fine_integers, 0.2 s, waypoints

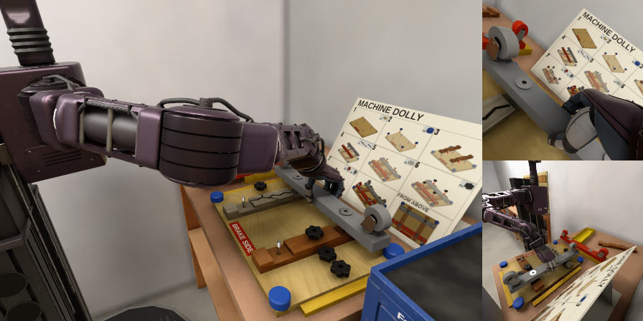R 548 -298 69, 1 12 -99, 100 2 2, 36, tips 13 16 104, 17 65 105, 3 64 105, -10 62 102, -23 60 92. Base. Camera 120 -725 435, 42 81 -41, 87 -49 -7
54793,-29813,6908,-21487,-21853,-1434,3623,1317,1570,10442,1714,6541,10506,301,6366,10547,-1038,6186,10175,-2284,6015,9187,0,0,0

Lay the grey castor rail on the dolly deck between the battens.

54610,-29812,7610,-21535,-21850,-1449,2158,1624,5776,8541,1690,4204,9901,355,4971,10129,-1039,5690,10080,-2391,5917,9189,5,0,0
